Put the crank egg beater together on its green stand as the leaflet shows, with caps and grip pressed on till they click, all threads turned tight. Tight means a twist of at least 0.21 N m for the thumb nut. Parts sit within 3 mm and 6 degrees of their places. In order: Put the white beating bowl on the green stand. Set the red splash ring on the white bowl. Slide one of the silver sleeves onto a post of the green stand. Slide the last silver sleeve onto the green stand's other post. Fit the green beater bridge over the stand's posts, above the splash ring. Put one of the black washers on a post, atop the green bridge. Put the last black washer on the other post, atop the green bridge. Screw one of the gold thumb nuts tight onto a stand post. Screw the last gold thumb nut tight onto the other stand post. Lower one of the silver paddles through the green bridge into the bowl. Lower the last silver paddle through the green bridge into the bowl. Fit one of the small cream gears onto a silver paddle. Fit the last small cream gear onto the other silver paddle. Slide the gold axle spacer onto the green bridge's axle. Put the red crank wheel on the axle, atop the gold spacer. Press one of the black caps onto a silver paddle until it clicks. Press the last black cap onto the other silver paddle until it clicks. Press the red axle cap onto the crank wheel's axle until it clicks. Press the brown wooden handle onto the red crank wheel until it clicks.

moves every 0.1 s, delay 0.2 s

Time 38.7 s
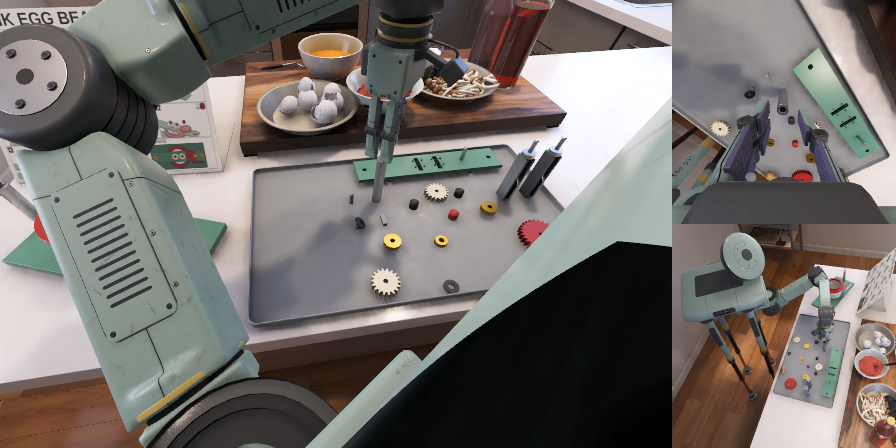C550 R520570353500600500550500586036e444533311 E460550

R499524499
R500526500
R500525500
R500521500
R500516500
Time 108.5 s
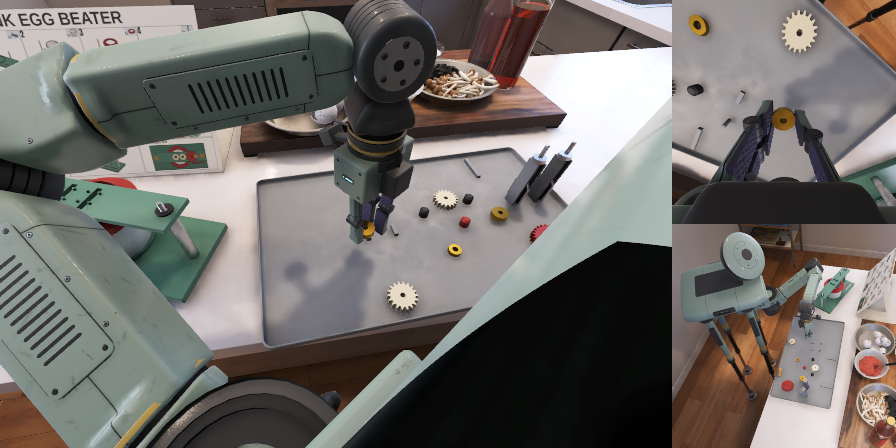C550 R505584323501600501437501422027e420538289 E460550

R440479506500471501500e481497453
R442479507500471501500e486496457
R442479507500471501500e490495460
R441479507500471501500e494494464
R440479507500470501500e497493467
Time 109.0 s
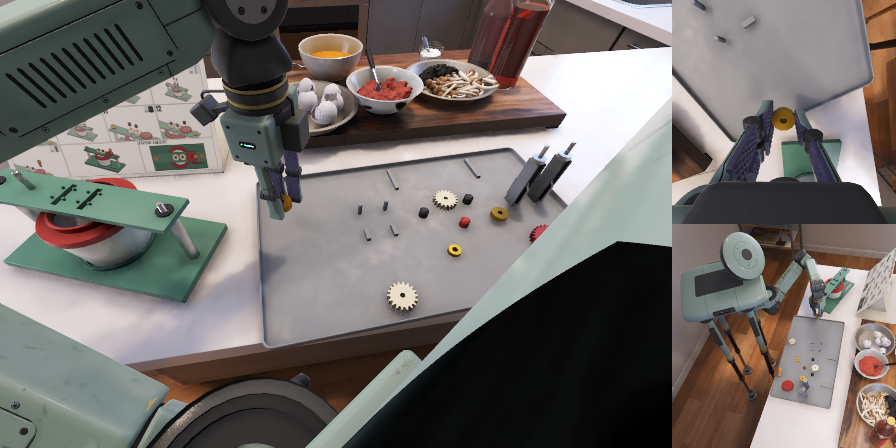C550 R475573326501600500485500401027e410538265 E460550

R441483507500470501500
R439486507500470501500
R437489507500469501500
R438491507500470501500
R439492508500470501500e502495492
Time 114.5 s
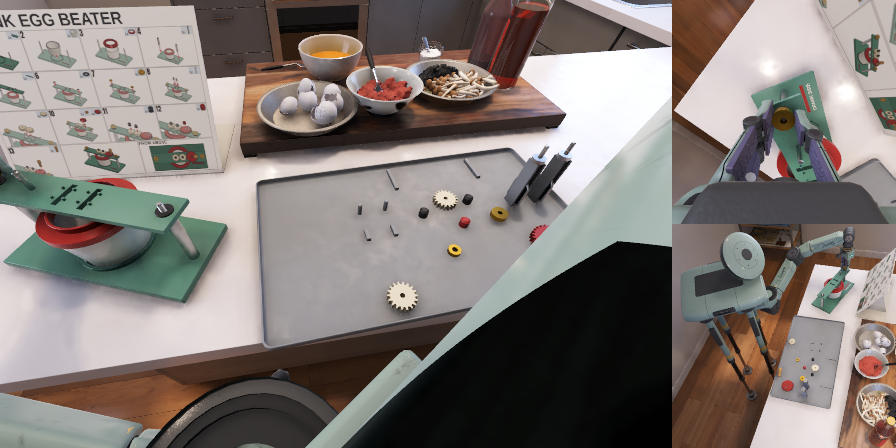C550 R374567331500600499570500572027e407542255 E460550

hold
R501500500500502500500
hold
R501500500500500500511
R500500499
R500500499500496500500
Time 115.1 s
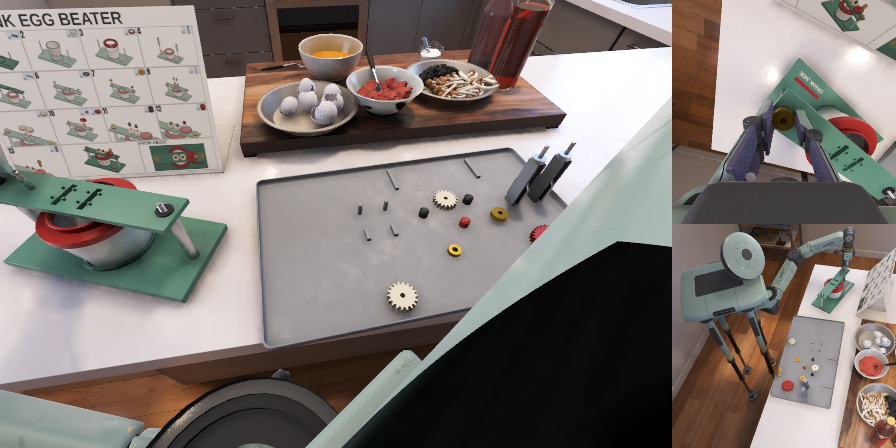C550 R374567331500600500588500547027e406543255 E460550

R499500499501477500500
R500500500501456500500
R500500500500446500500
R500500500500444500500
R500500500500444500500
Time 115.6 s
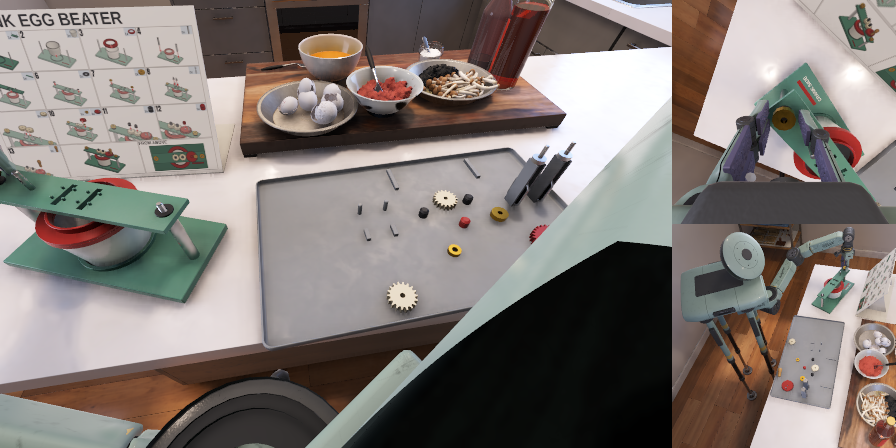C550 R374567331500600500561500579038e407542254 E460550

R500500500500444500500
R500500500500443500500
R500500500500444500500
R500500500501443500500
R500500500501444500500
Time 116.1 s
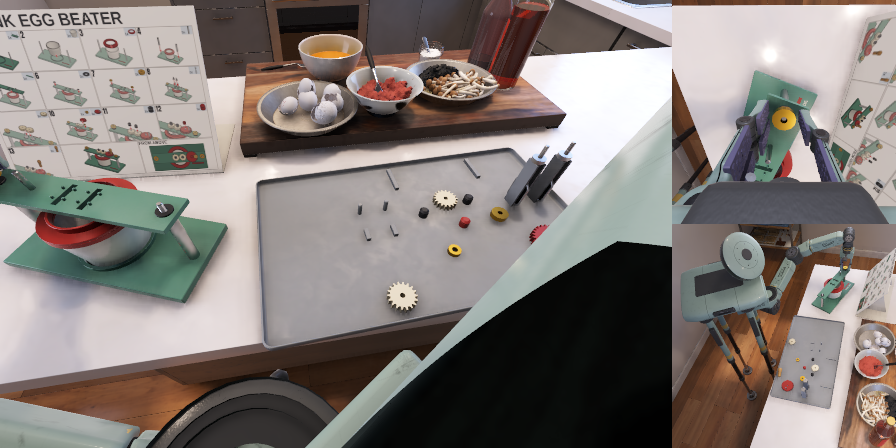C550 R374567331500600499464501593038e408538254 E460550

R500499500500444500500
R500499500500443500500e506488499
R500500500500443500500
R500500499500443500500
R500500500500442500500
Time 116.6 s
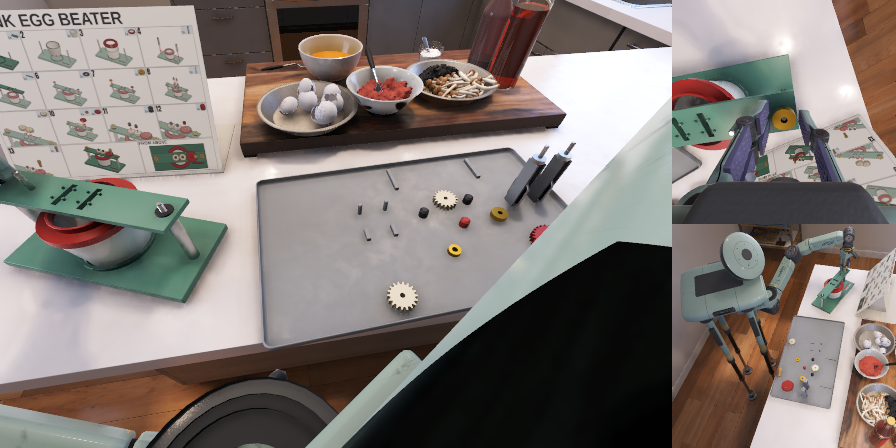C550 R374567331500600500402500518038e411533253 E460550

R500500500500443500500e501498499
R500500500500444500500
R500500500500443500500e501499499
R500500500500444501500e499502500
R500500500500444500500
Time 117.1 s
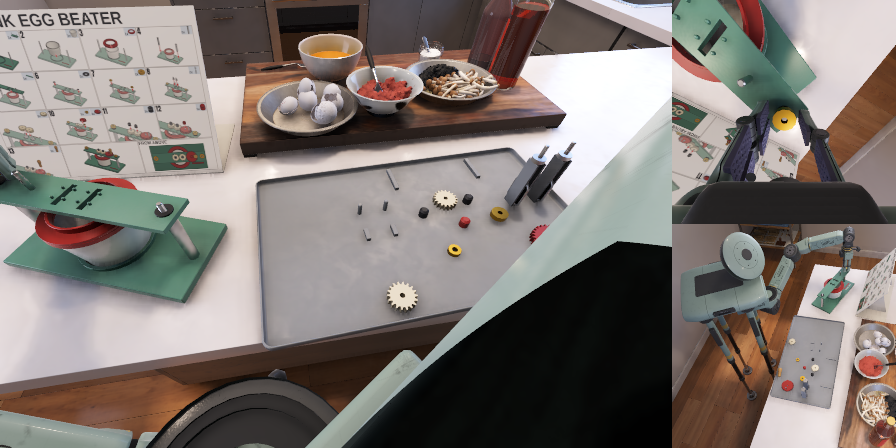C550 R374567331500600500435500424038e412531253 E460550

R500500500500442500500e499501500
R500499500500442500500e499501500
R500500500500444500500
R500501500500443500500e500501500
R500500500500444500500
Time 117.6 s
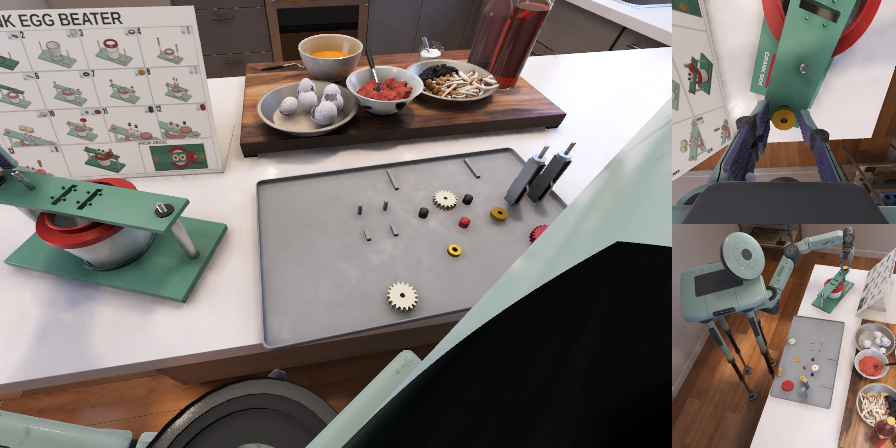C550 R374567331500600500531500405038e412531253 E460550

R500500500500443500500e502498500
R500499500500444500500
R500500500500446500500
R500500500500466500500
R500500500500488500500
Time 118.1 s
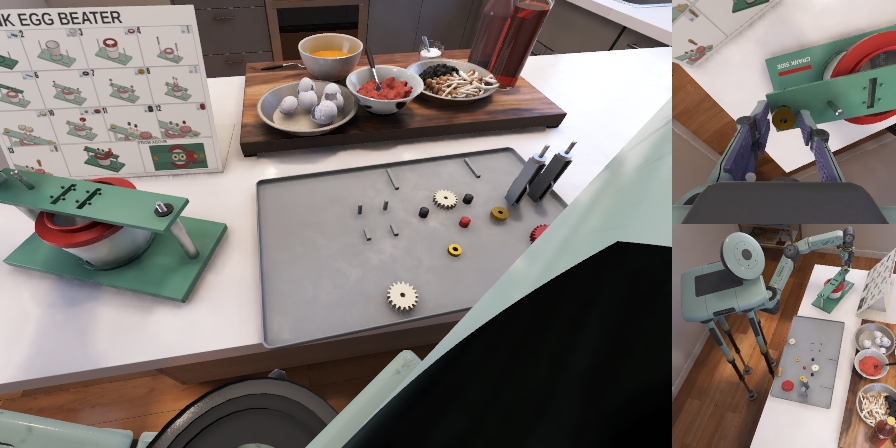C550 R374567331500600500597500478038e413529253 E460550

hold
R500500500500500500479
hold
hold
hold
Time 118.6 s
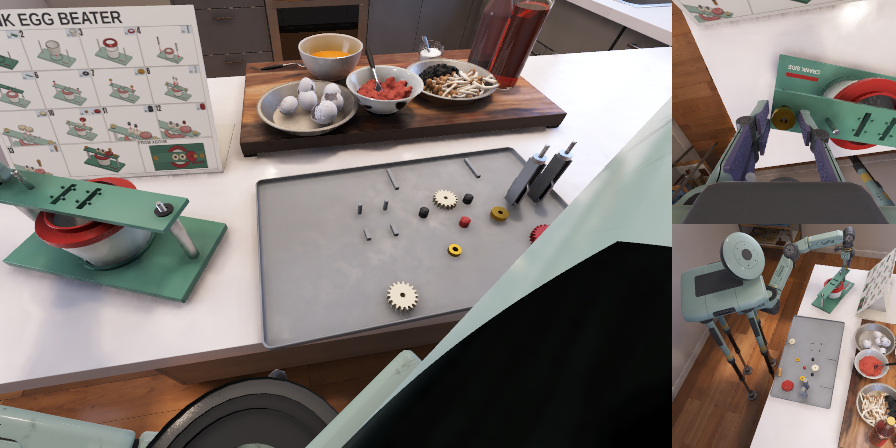C550 R374567331500600500600500498037e413528253 E460550

hold
hold
hold
hold
hold
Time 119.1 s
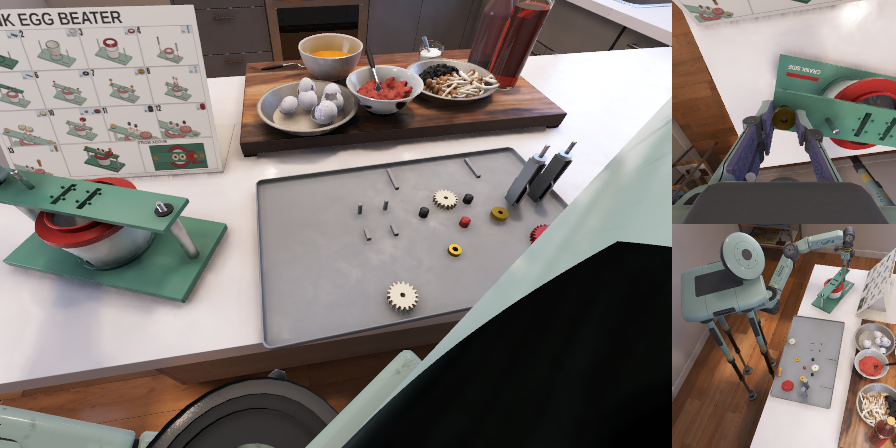C550 R374567331500600500600500498027e414528253 E460550

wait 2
R500500500500523500500
R500500500500546500500
R500500500500556500500
R500500500500556500500
R500500500500557500500
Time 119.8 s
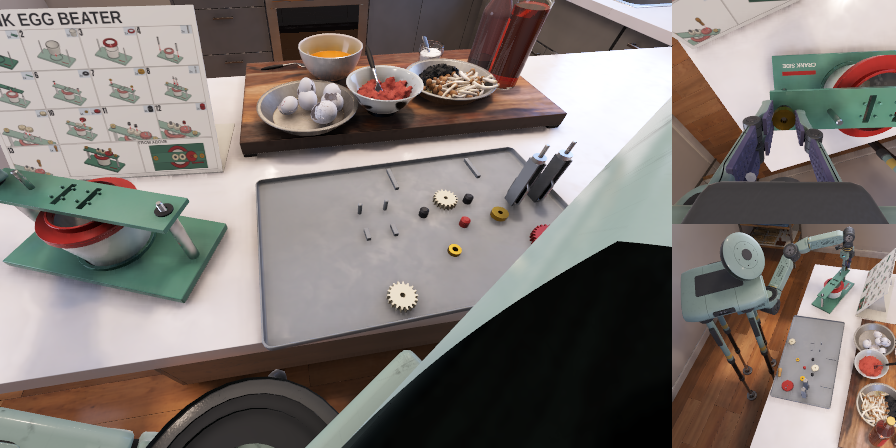C550 R374567331500600500590500457027e412531253 E460550

R500500500500556500500
R500500500500557500500
R500500500500557500500
R500500500500557500500
R500500500500557500500
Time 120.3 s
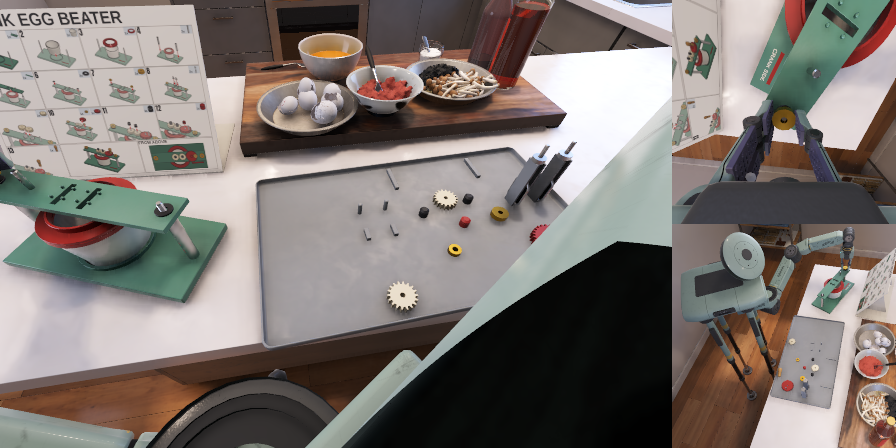C550 R374567331500600500510500400027e409536253 E460550

R500500500500557500500
R500500500500557500500
R500500500499558500500
R500500500500557500500
R500500500500557500500
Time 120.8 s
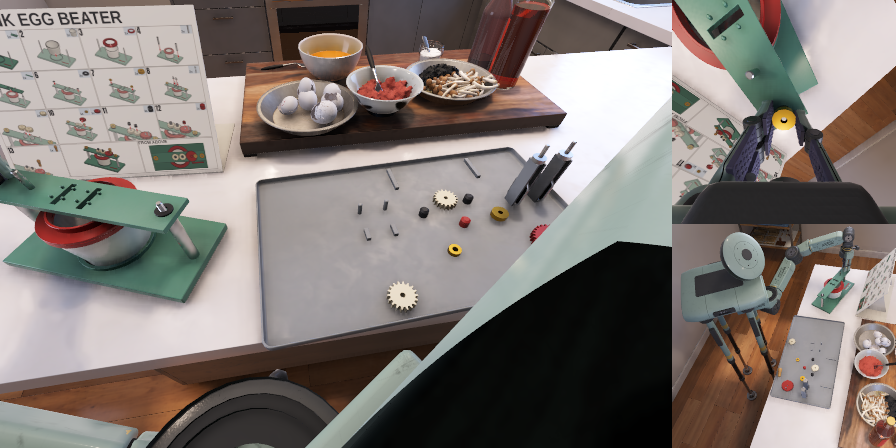C550 R374567331500600500420500440027e408539254 E460550

R500500500500556500500
R500500500500556500500
R500500500500557500500e500498500
R500500500500556500500
R500500500500556500500
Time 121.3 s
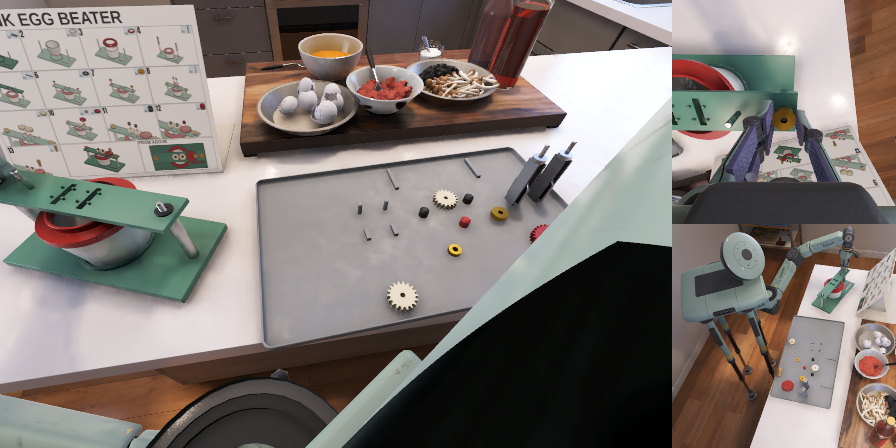C550 R374567331500600500408500539027e407542254 E460550

R500499500500558500500
R500499500500557500500e500501501
R500499500500557500500e503494499
R500499500500556500500
R500499500500556500500
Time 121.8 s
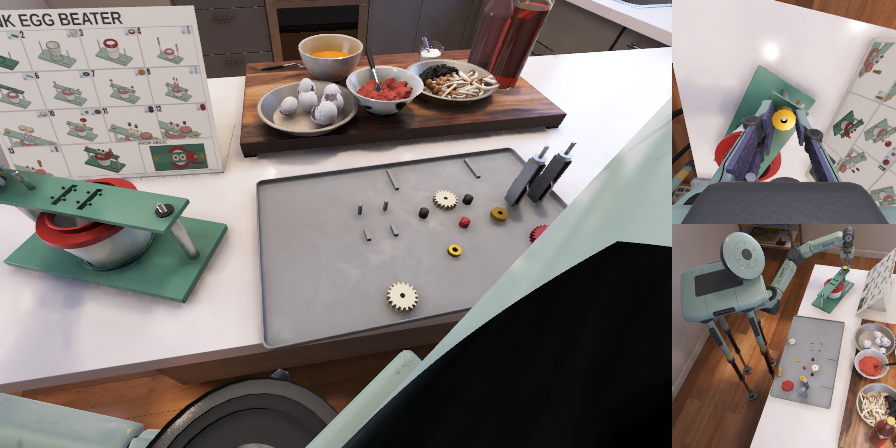C550 R374567331500600500486500599027e407542254 E460550

R500499500500557500500
R500499500500556500500
R500499500500553500500
R500499500500533500500
R500499500500513500500
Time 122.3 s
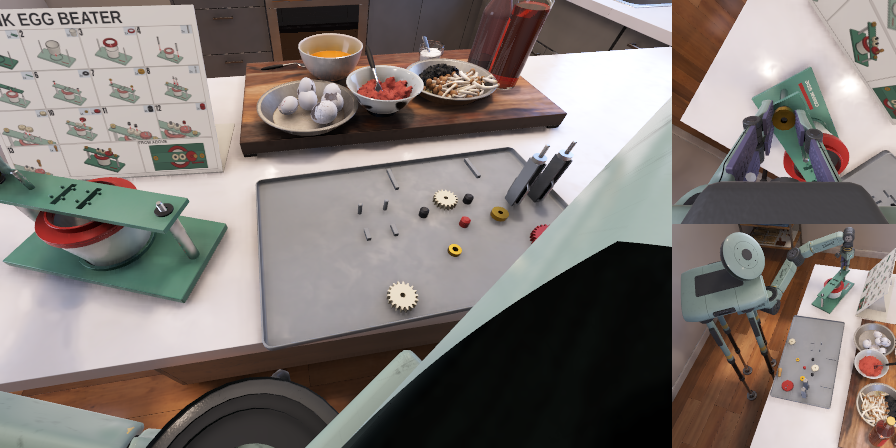C550 R374567331500600500577500563027e406544255 E460550

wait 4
R501499500
R501498500
hold
hold
R501499500500500500511
R501499500500496500500
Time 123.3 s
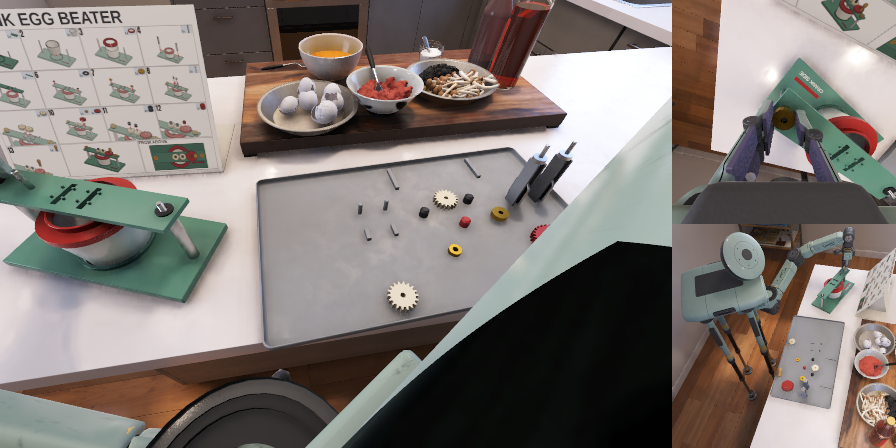C550 R374567331500600500588500547027e406544255 E460550

R501499500500477500500
R500501499500456500500
R499501499500446500500
R499500500500444500500
R500500500500443500500
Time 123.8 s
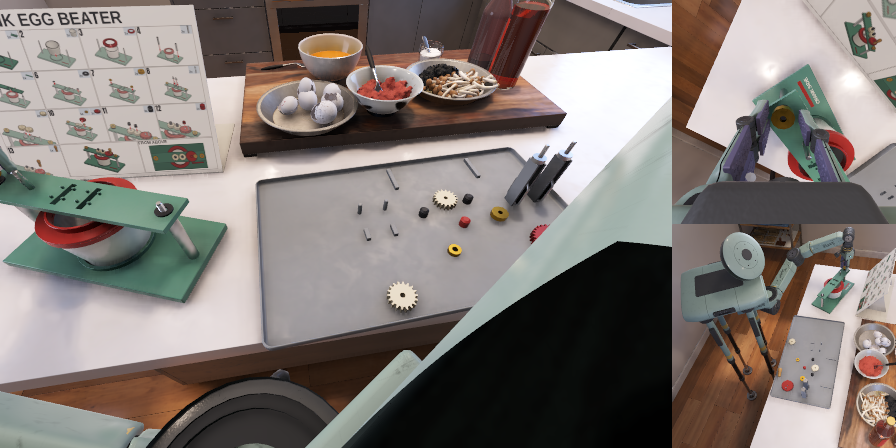C550 R375567331500600500553500585038e406543255 E460550

R500500500500444500500
R500500500500443500500
R500500500500444500500
R500500500500442500500
R500500500500442500500
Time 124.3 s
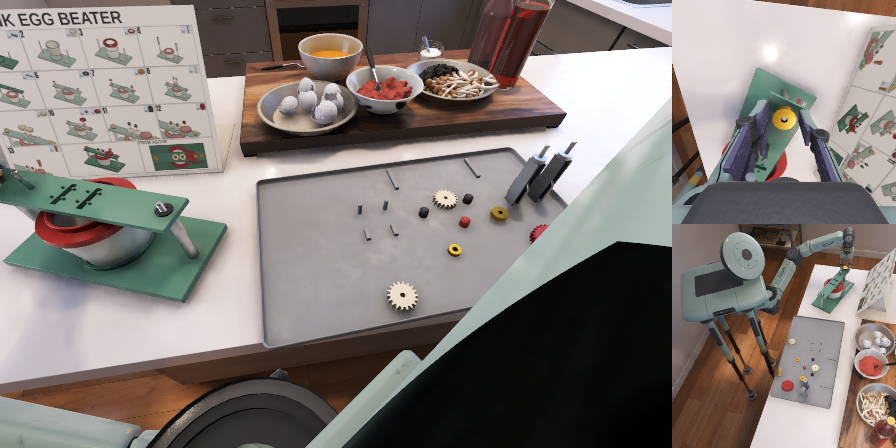C550 R375567331500600500455500590038e408539254 E460550

R500500500500443500500
R500500500500444501500
R500499500500444501500
R500500500501444500500
R500500500501444500500
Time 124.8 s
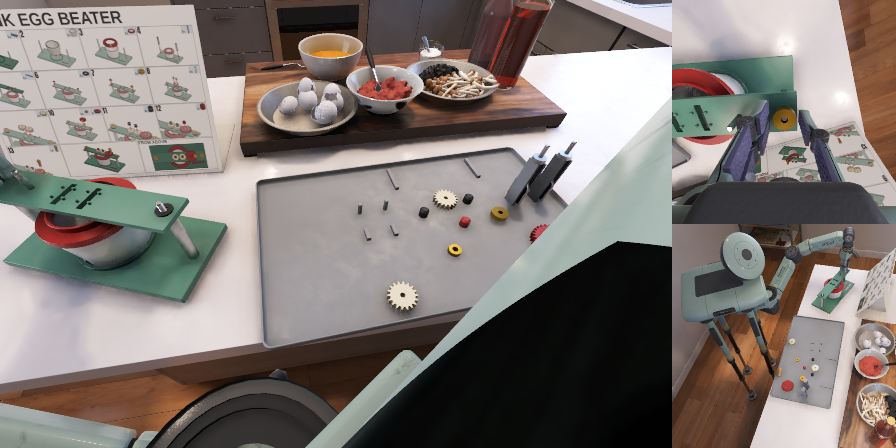C550 R375567331500600500400500507038e409535253 E460550

R500500500500444500500
R500500500500444500500
R500500500500443500500e502495499
R500500499500443500500
R500500500500443500500e501498499
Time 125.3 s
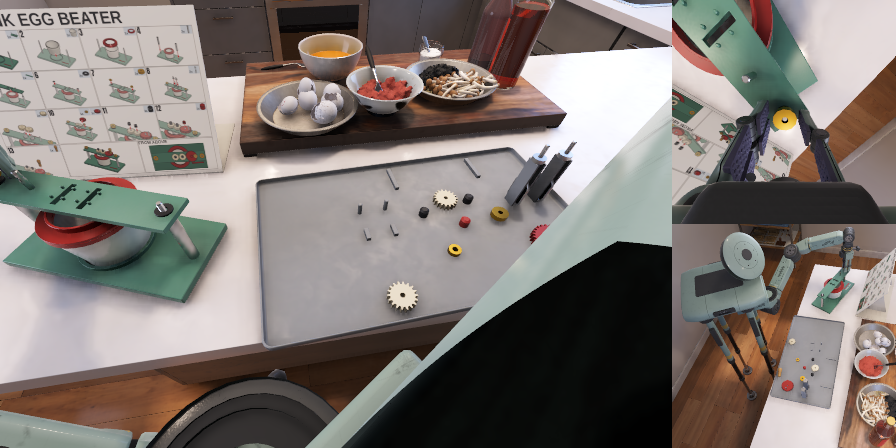C550 R374567331500600500443500418038e411532252 E460550

R500500500500444500500e499503500
R500500500500443500500
R500500500500443500500e500501500
R500499500500444500500e499502500
R500500500500442500500
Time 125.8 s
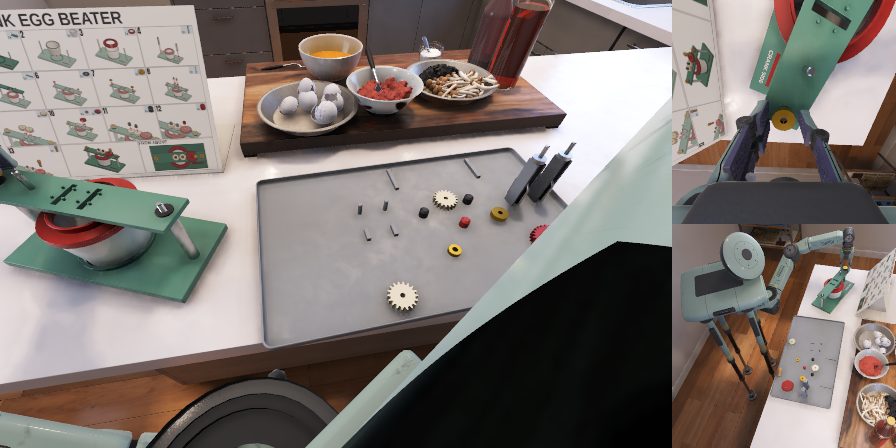C550 R375567331500600500540500408038e412531252 E460550

R500500500500444500500e500501500
R500500500500444500500
R500500500500447500500
R500499500500465500500e502496500
hold
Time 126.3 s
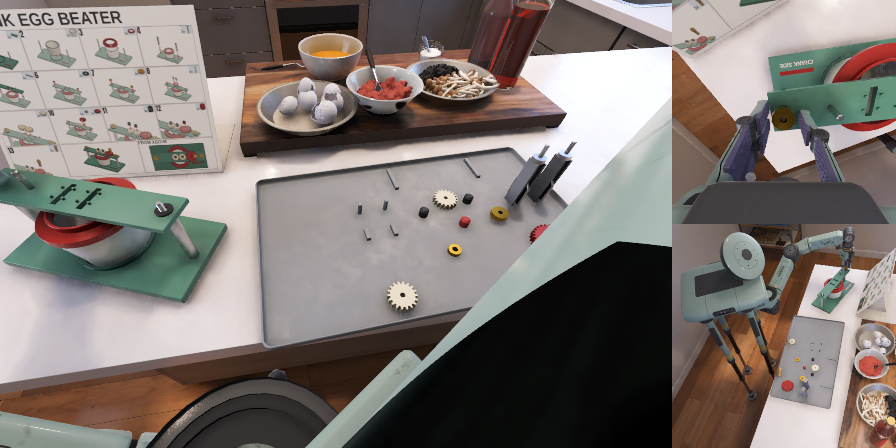C550 R375567331500600500599500486038e412530252 E460550

R500501500500498500500
R500501500500500500479
hold
hold
hold
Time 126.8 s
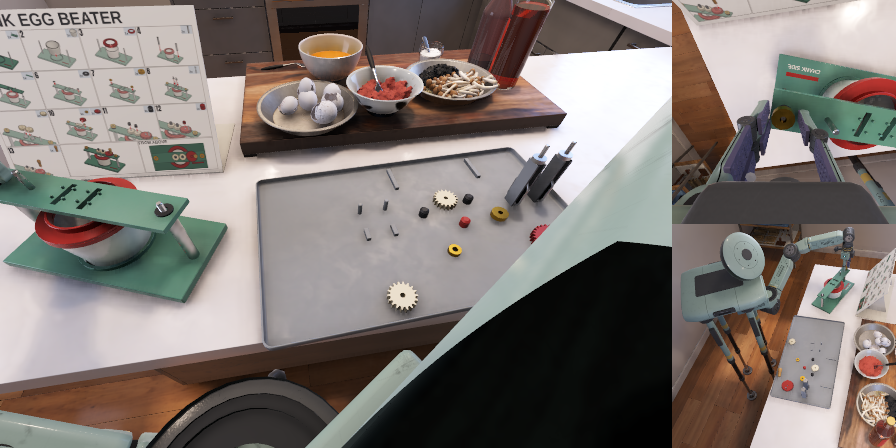C550 R374567331500600500600500498030e412530252 E460550

hold
hold
hold
hold
hold
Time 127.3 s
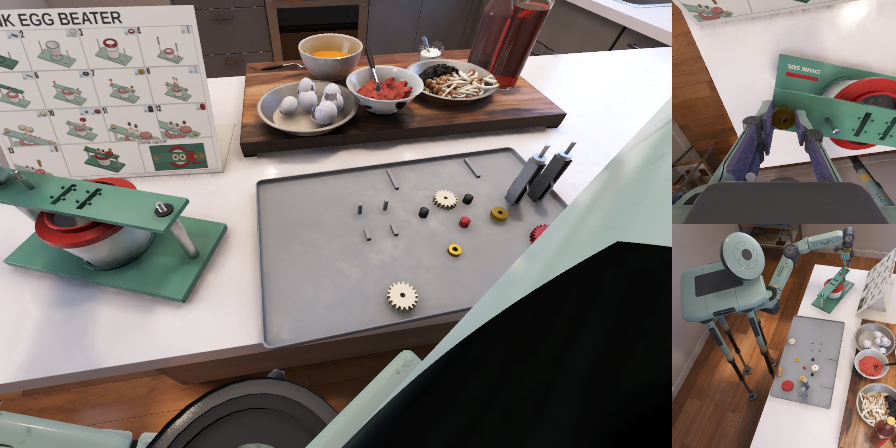C550 R374567331500600500600500498027e412530252 E460550

hold
hold
R500501501
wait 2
R500501500500523500500
R500501500500546500500
R500501501500557500500
R500501501500557500500
R500501501500557500500
R501501501500558500500
